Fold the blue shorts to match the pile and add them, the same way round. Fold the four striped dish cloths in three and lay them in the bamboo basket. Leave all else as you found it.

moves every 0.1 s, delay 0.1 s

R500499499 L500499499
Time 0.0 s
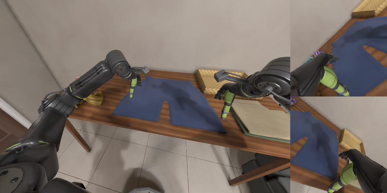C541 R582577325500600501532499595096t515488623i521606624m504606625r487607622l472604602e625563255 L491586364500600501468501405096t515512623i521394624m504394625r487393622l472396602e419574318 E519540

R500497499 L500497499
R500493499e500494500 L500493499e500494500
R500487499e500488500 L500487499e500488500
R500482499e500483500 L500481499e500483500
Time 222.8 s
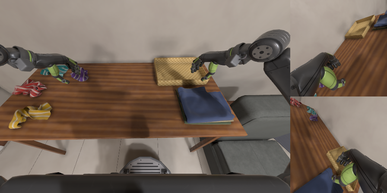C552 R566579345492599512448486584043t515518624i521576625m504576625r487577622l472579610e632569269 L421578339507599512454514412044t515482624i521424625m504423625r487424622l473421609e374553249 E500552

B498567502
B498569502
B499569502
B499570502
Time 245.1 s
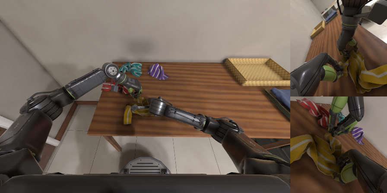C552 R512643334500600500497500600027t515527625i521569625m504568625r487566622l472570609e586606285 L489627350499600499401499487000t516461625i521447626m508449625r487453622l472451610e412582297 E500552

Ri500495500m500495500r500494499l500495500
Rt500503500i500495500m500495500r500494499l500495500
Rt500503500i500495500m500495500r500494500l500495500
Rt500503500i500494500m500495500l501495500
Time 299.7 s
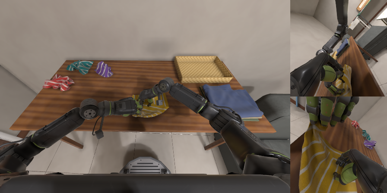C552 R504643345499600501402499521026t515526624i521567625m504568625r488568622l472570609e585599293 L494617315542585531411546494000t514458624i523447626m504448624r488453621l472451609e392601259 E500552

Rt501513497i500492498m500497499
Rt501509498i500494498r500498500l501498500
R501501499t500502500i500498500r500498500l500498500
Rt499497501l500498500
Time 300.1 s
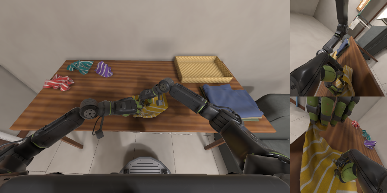C552 R504643345499600501402499521012t516536622i521561624m504565624r488561622l472563609e585599292 L494618315542585531411546494000t514458624i523447626m504448624r488453621l472451609e392601259 E500552

Rt499496502i500501501m500500501
Rt500498501i500500501r500498500l500499500
Rt500504499i500497499m500498500l500499500
Rt501511497i500493498m500496499r500498500l500498500
Rt501512496i500493498m500495499
R501501499t501509497r500499500l500498500
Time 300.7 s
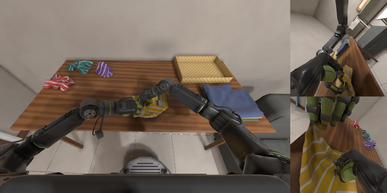C552 R504643345499600501402499521008t516538622i521558624m504563624r488559622l472561609e585599292 L495617315542585531411546494000t514458624i523447626m504448624r488453621l472451609e392601259 E500552

R501501499t501507498i499495499m500498500r500498500
Rm500498500l500498500
R501502499t501507498i500494499m500497500r500498500
Rt501508497i500493498r500498500l501498500
Rm500498499
R501502499t501509497m500498499r500498500l500498500
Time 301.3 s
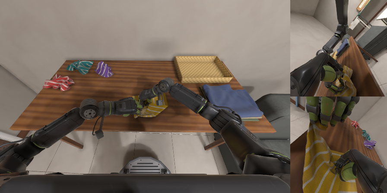C552 R504643345499600501402498522000t515542622i521556624m504558624r488555622l473557609e585599293 L494617315542585531411546494000t514458624i523447626m504448624r488453621l472451609e392601259 E500552

hold
R501501499m500498500
Ri499493498
Rt501509497i499492498
Rm500499500r500499500l500499500
R501502499t501510497m500499500
Ri500491497m500498500r500498500l500498500
Rt502511496
R501501499
Rm500498499
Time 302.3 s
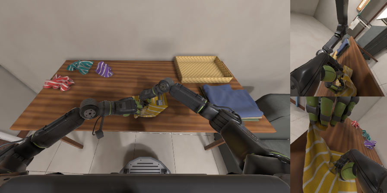C552 R504643345499600501402498522000t516542622i521556625m504555624r488552622l472554609e585599293 L494618315542585531411546494000t514458624i523447626m504448624r488453621l472451609e392601259 E500552

Rr500499500
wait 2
R502497499500501500500
R505494498500502500500
R507489498500503501500t501511496i499491497
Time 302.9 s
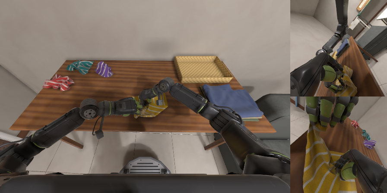C552 R504642345499600500403499523000t515542622i521555625m504555624r488551622l472554609e585599292 L495617315542585531411546494000t514458624i523447626m504448624r488453621l472451609e392601259 E500552

R508485497500504503500
R507485497501504503500l501499500
R505489498t502511496i500490497
R502494499500501500500m500498499
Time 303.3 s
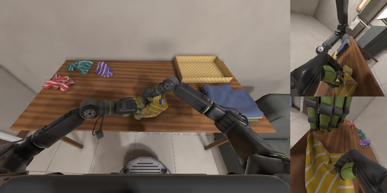C552 R507637344496600501404495528000t515543623i521555625m504555624r488551622l472553609e589598291 L494617315542585531411546494000t514458624i523447626m504448624r488453621l472451609e392601259 E500552

Ri499490496
Rt501512495m500497499r500499500l500499500
hold
hold
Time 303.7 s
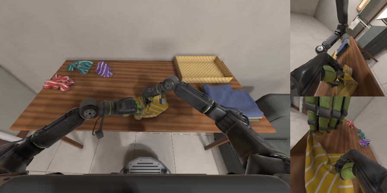C552 R507636344496600501404496528000t515543623i521555626m504554624r488550622l473552609e590598291 L494618315542585531411546494000t514458624i523447626m504448624r488453621l472451609e392601259 E500552

hold
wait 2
R502497499500501501500
R504494498501503501500
R507490496501505502500
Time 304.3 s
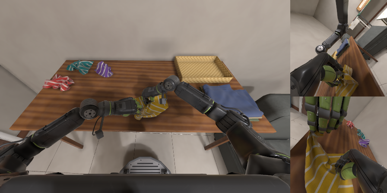C552 R508636344495600501404495529000t515543623i521555626m504554624r488550622l473552609e590598290 L494617315542585531411546494000t514458624i523447626m504448624r488453621l472451609e392601259 E500552

R508487494501506503500
R510485494501507503500
R510484494502508503500
R510484494502508503500
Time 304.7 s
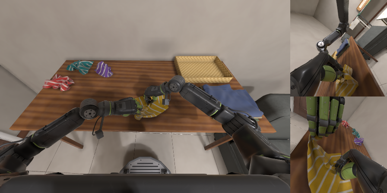C552 R511630342492600504408491538000t515543623i521555626m504554624r488550622l473552609e595597287 L494617315542585531411546494000t514458624i523447626m504448624r488453621l472451609e392601259 E500552

R509486495501507503500
R507490496501505503500
R505493497500503502500
hold
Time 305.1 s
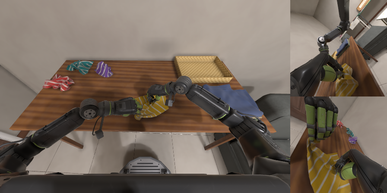C552 R514626341487599507412486546000t515543623i521555626m504555624r488550622l473552609e601597284 L494617315542585531411546494000t514458624i523447626m504448624r488453621l472451609e392601259 E500552

R500498499500501500500
R500499499
hold
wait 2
R503496500501501500500 L500496503
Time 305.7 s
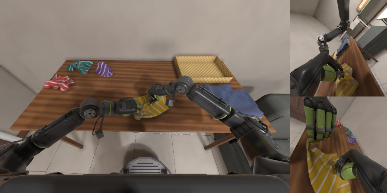C552 R515625340487599507413486547000t515543623i521555626m504555624r488550622l473552609e601597283 L494617315542585531411546494000t514458624i523447626m504448624r488453621l472451609e392601259 E500552

R506492501502504500500 L500493509501500500500
R511486503503507500500 L499488517503500499500
R515481505504510500500 L499484523504500499500
R517477508505512500500 L499481527504500499500
